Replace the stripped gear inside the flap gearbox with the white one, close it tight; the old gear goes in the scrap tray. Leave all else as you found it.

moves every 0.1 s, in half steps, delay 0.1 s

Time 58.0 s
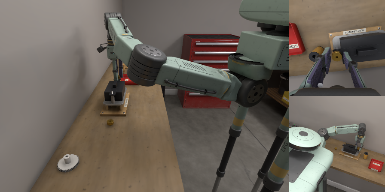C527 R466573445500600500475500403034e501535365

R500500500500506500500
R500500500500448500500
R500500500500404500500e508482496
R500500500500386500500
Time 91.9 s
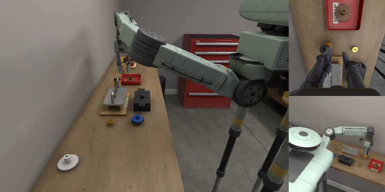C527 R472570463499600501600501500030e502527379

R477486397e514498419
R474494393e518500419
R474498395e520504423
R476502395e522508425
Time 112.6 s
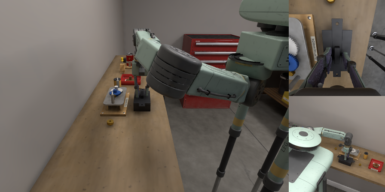C527 R497587425500600500600500499029e515531336

R500500500500500500478
hold
hold
hold
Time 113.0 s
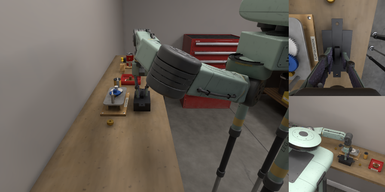C527 R497587425500600500600500499020e515531336

hold
hold
hold
hold
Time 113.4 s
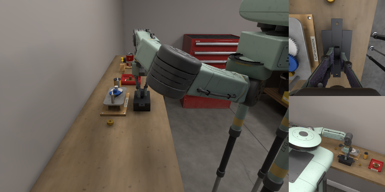C527 R497587425500600500600500499014e515531336

hold
hold
R496466500e506478506
R488434501e509466510
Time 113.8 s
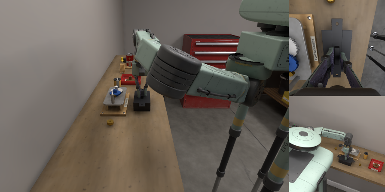C527 R497586425500600500600500499013e515531336

R468416500e505468516
R450414501e501470524
R440414501
R436422501
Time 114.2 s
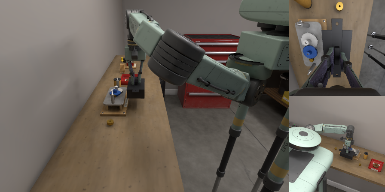C527 R489568425501600500600499499013e516524339

R424440500498500502500
R414464501e484490541
R424506502e483504529
R442542501e483522513
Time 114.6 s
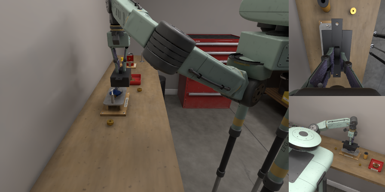C527 R472557425501600500600499499013e513521348

R468558500e486528499
R490552501e493524490
R500530500e498514492
R500510500e500504496
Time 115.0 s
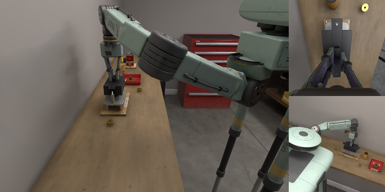C527 R467567425500600500600500499013e510525349

hold
hold
R502508500
R502514500
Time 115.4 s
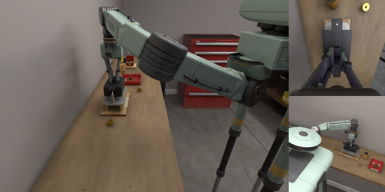C527 R467568425500600500600500499013e510526348

R500518500
R500518500
R500518500
R500514500
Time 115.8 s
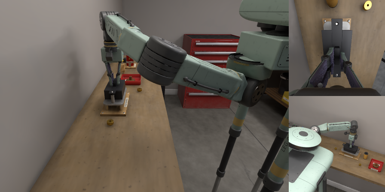C527 R467572425500600500600500499013e509528348

R500508500
hold
R500502500
hold
R500502500500500500515
hold
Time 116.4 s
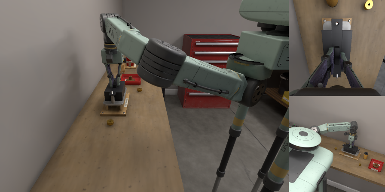C527 R467574425500600500600500499013e509529347

hold
hold
R500500500
hold
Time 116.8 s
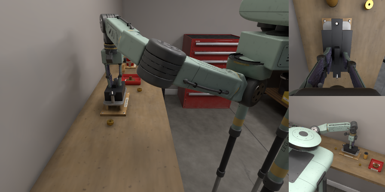C527 R467574425500600500600500499028e509529347

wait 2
R500474500500494500500
R500452496500486500510e510470507
R501452478500462500500e522462493
R499466452500438500500e530468470
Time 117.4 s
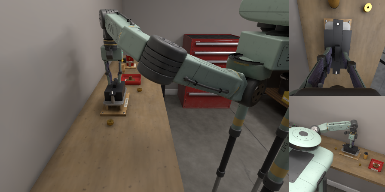C527 R467569425500600500600500504029e510526348

R498486422500426500500e539478448
R499506406500422500500e539504434
R499514402500422500500e536518432
R499518402500422498500
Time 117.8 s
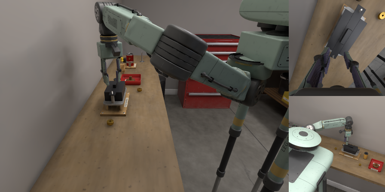C527 R467565410499600500584500554039e518522337

R499538414500422498500
R500560428500420500500e540508452
R499578446498422500500e522532459
R500586458498424500500e510546465
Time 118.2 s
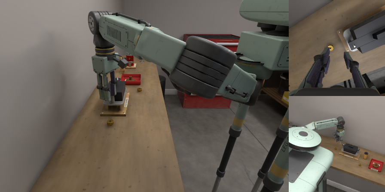C527 R466573391500600500539500592039e527525325

R499576476500438500500e505536478
R499558490500452500500e503520488
R502532498500472500500e502506496
hold
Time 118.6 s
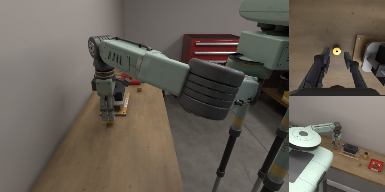C527 R466590385500600500492500600039e528533319

hold
hold
R498512500
R498524500
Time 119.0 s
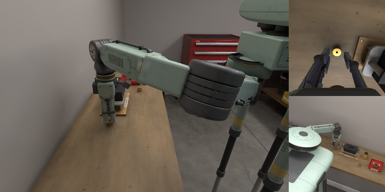C527 R466591385500600500488500599039e528534319

R498530500
R498526500
R500518500
hold
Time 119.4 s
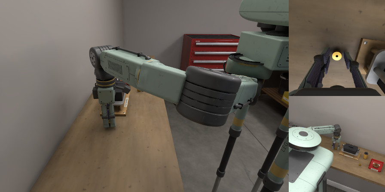C527 R466597385500600500488500599039e528536319

hold
R500498500500500500478
hold
R500500500
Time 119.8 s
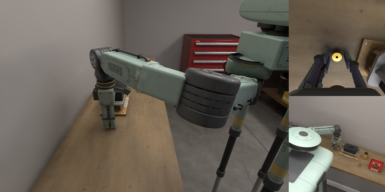C527 R466597385500600500488500599037e528536318

hold
hold
hold
hold
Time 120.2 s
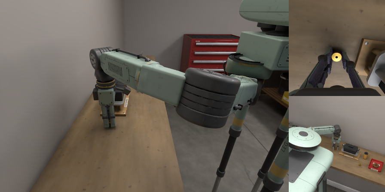C527 R466597385500600500488500599024e528536318

R500500500500500500492
hold
hold
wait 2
R500474502500476500500e504480504
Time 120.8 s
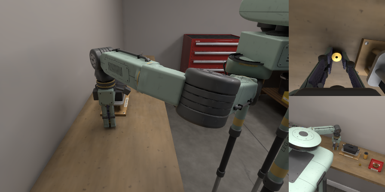C527 R466597385500600500488500599024e528536318

R500446504500448500500e507458512
R501422518500422500500e497466518
R500412534500404500500e487472527
R500408544500392500500e480470535
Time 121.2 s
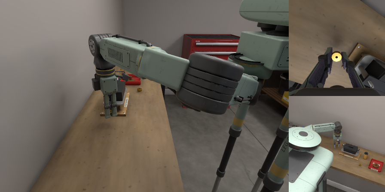C527 R466585387500600500446500584024e528531320

R501410550500390500500e476470541
R501424564500390500500e475466549
R502450572500396500500e479458555
R501486556500410500500e482482537
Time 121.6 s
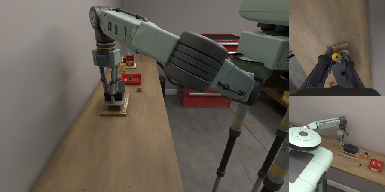C527 R466567400500600500402500518024e523524329

R499518528502430500500e483512513
R498522508502462500500e492516498
R500508502500486500500e498506498
hold
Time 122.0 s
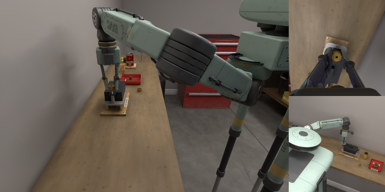C527 R466569406500600500403500476024e520523334

R500500500
hold
hold
R500506500
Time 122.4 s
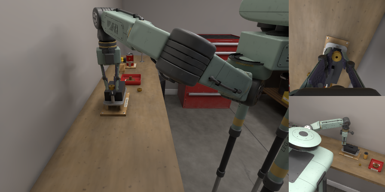C527 R467569406500600500403500475024e520523335

R500514498
R500520498
R500518500
R500512500
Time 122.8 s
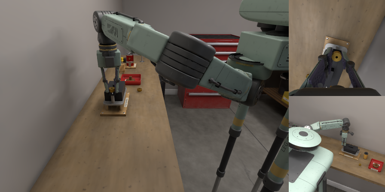C527 R466572405500600500403500475024e520524334

hold
hold
R500502500500550500500
R500502500500600500500e488530495
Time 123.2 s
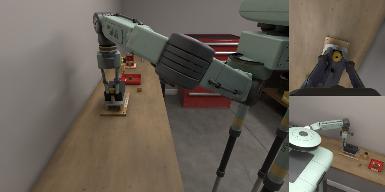C527 R466572406500600500401500489024e519526334

R500502500500618500500
R500502500500618500500e488534497
R500502500500620500500
R500502498500616500500e492522498
